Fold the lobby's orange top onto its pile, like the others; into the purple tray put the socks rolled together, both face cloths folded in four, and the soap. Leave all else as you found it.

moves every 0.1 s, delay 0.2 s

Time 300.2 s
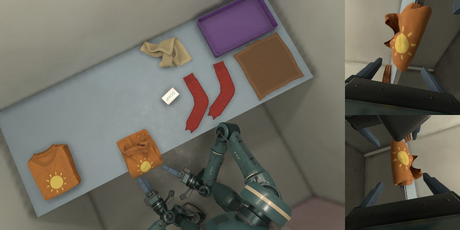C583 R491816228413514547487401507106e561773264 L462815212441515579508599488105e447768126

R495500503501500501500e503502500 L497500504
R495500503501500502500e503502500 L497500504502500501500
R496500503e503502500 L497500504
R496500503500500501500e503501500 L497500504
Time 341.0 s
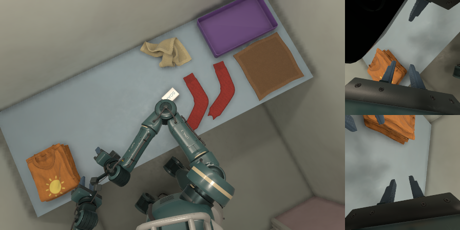C583 R426775250453580538440439552036e497749286 L412774217474583549569551449036e389743127

R509502536492503490500e520496511 L526502517491490491500
R508502535492502490500e518497509 L526502517491489492500
R507503534491501490500 L526503517491489492500
R507504535491501490500 L527504518491489492500
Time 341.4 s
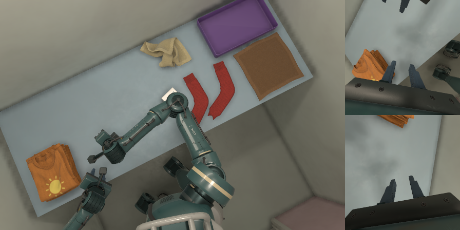C583 R430775266467590529435456562036e506747291 L424774224481592533582534454036e390741148

R506505534492501490500 L527505518491489492500e515493541
R505505534492501489500 L527506519491489493500e514485536
R504506533491501489500 L527507519491489493500e516490534
R503507533491501490500 L527507518492489492500e519498533
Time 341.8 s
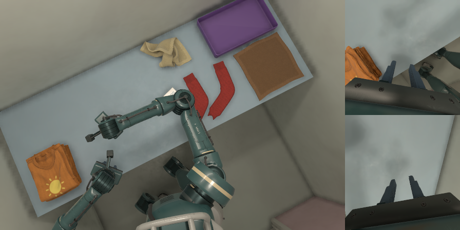C583 R433777281482597517431476568036e510746293 L436776232488598517592518465036e397738166

R502507531492501491500 L526507517492490492500e519503529
R501507527493500492500 L523507515493491494500e519506526
R501506521495500493500 L519507512495493495500e515505519
R500504515497501495500 L513505509497495496500e509499511
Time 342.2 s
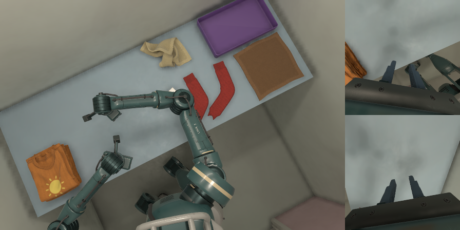C583 R434780294496600503429494570036e508745292 L447779239497600503598504479036e405739179

R500502507 L506503505e504496505
R500501502500500499500 L502501501
L500500500500500500500
hold
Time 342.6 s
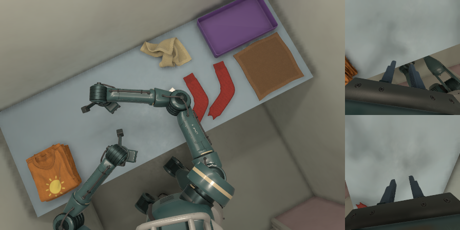C583 R434781298500600500429500571036e506744291 L451781242500600500599500483036e407738182

hold
hold
B500498498
B499494495
B497489491
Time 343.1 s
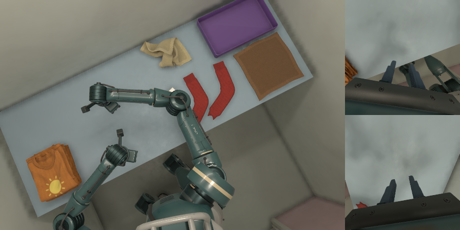C583 R434781298501600500430500571036e506744292 L451781242501600500599499483036e408738182

B496485487
B496482483
B495478480
B494474477
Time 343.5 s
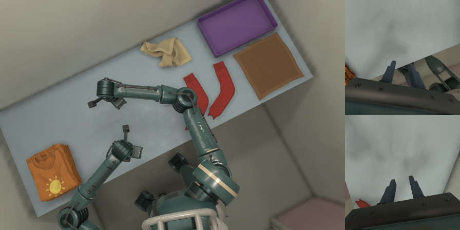C583 R444781305501600500432500574036e516744295 L459781248500600500598500479036e413738190

B493471475
B492469472
B492467470
B492465469
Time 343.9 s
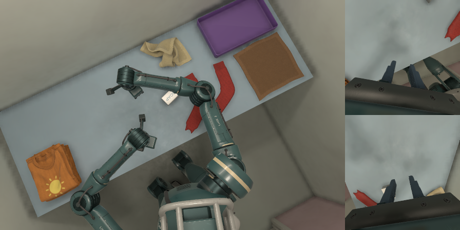C583 R465781317501600500438500579036e535744302 L475781260500600500596500472036e425738205

B491464468
B490463467
B490462466
B491462466
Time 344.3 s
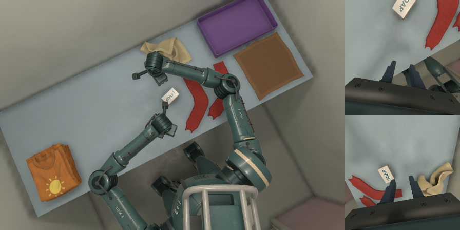C583 R492781331501600500446500584036e561744309 L497781272500600500593500463036e442738223

B491463467
B491465468
B492466469
B492468471
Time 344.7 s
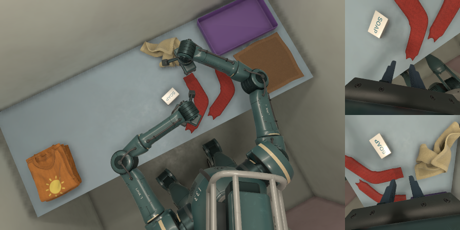C583 R522781342500600500455500589036e588744313 L521781283500600500589500454036e461738239

B493470474
B494473476
B494476479
B495480482
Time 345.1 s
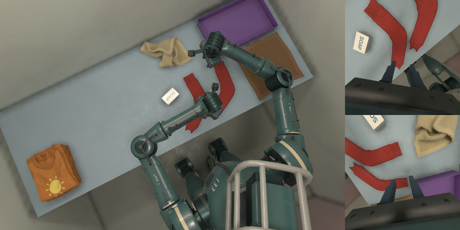C583 R547781349500600500462500593036e611744315 L541781290500600500584500446036e478738251

B496484485
B497488489
B498492493
B499496496
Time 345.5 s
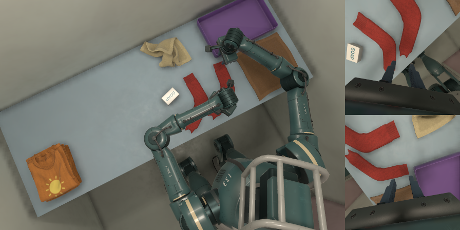C583 R562781351500600500467500594036e623744315 L553781293500600500582500443036e488738257

hold
hold
hold
hold
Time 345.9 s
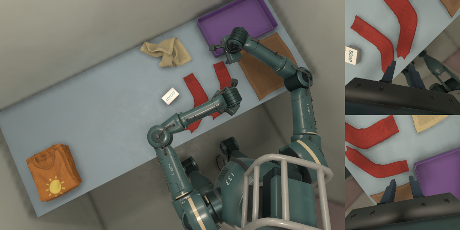C583 R563781352501600500467500594036e625744314 L554781294500600500581500442036e489738258

R500506500 L500506500
R500514500 L501513501
R501522500 L501521502
R501525499 L502525502
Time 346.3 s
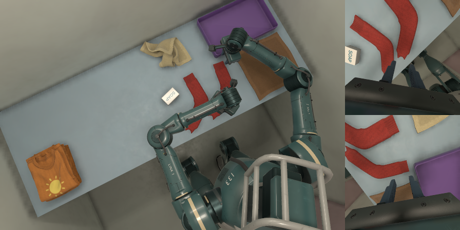C583 R563784352501600500467500594036e625745314 L554784294500600500582500442036e489740258

R500527499 L501527501
R500527499 L501527501
R500528500500499501500 L501527502
R500528499 L502527502
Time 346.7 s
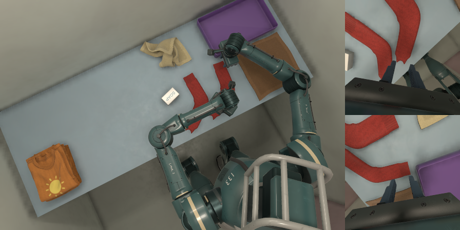C583 R564795351501600500467500594036e626750313 L555795295500600500582500442036e490746258

R501528499 L502527501
R500527500 L501526502
R500525500 L501525502
R500522500 L501522501
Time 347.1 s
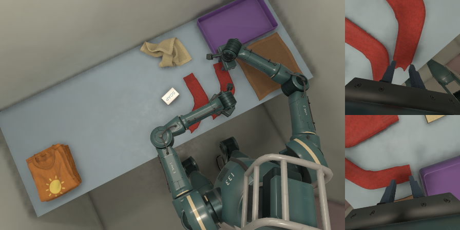C583 R564807351500600500466500594036e627756312 L555807295500600500582500442036e491752257

R500517499 L501517501
R500512499 L501512501
R500507500
R500502500 L500502500
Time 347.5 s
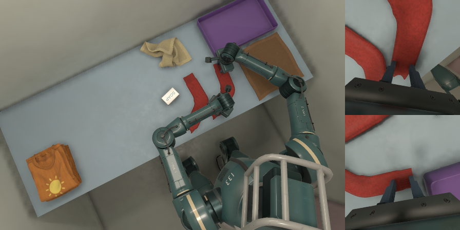C583 R564815351500600500466500594036e627759311 L556815296500600500582500442036e492756256

hold
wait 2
R500501500
R500503500 L500502500
R500504500
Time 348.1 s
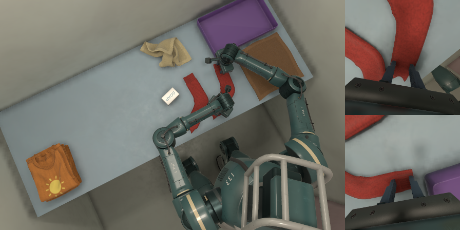C583 R564815351500600500466500594036e627759310 L556815296500600500582500442036e492756256

R500504500 L500502500
L500503500
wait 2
R500504500499500500497 L499503500500500500497
hold
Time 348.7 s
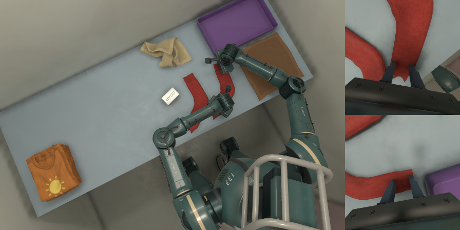C583 R564816351500600500466500594036e626759310 L556815296500600500582500442036e492756256

R500504500500500500497
L500503500500500501497
R501503500500500500497
L499503500500500500497
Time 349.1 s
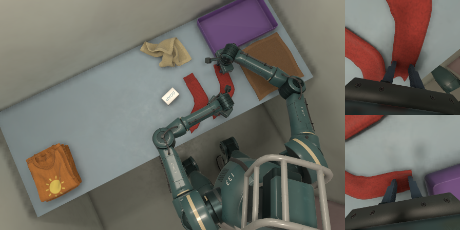C583 R564816351500600500467500594031e626760310 L556815296500600500582500442030e492756256

R501504500500500499497
L499502500499500501497
R500504500500500500497 L500503500499500501500
L500503500500500500497
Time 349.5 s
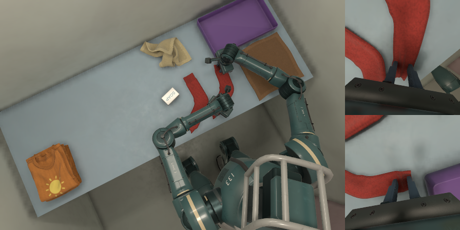C583 R564816351500600500467500594025e626759310 L556815296500600500582500442024e492756256

R501504500499500500497
L499503500500500500497
R500504500500500499497
L499503500500500501497
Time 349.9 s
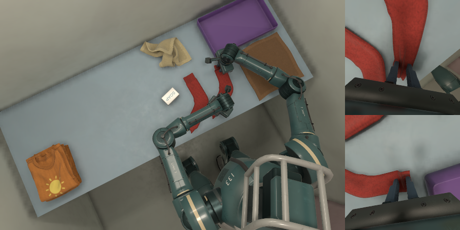C583 R564816351500600500467500594020e626760310 L556815296501600500582500442019e492756256

R501504500500499500497
L500503500499500500497
R501504500499500500497
L500503500500500500497
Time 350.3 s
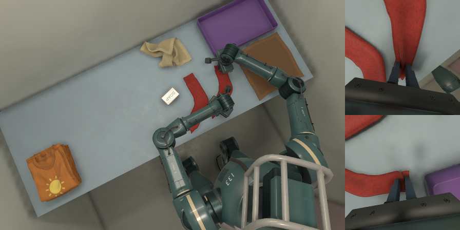C583 R564816351500600500466499594015e626760310 L556815296500600500582500442014e492756256

R500504500500500499497
L499503500500500501497
R500504500500500500497
L500503500499500500497
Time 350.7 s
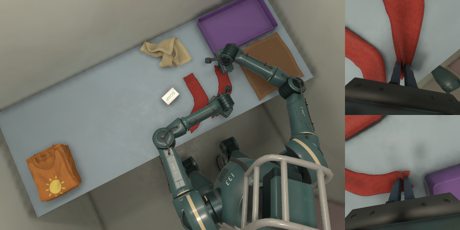C583 R564816351500600500466500594010e626759310 L556815296500600501582500442006e492756256

hold
hold
R501504499499500499497
R502504497
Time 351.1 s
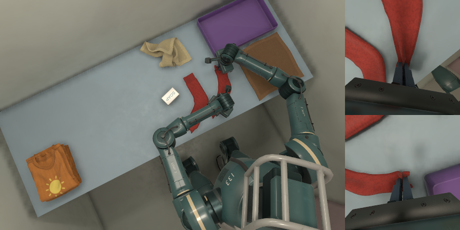C583 R564816351500600500466499594005e626760310 L556815296500600500582500442004e492756256

R502504496500500500500 L499503500500500500507
R502504496
R502504497
R502504497499500499507
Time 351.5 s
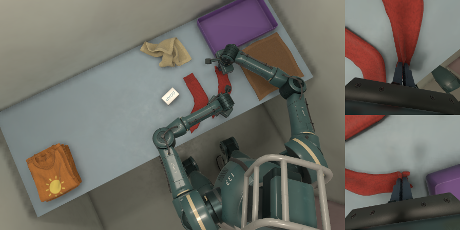C583 R564816350500600501466499594004e627760310 L556815296501600500582500442004e492756256

R502504496
R502504496
R502504497500500500500
R502504498
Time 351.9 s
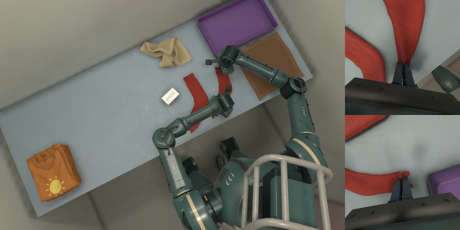C583 R565816349500600500466500594004e628760310 L556815296501600500582500442004e492756256

hold
hold
R500498499499500499504 L500498500500500501504
R500491499 L500491500
R499483499 L500483499
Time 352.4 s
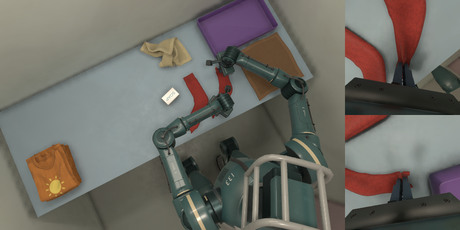C583 R565816348500600500466500594004e629760310 L556815296500600500582500442004e492756256

R498477498 L499478499
R496477497 L499478499499499500500
R494479497 L499480498
R492481496500499500500 L497481497500499500500
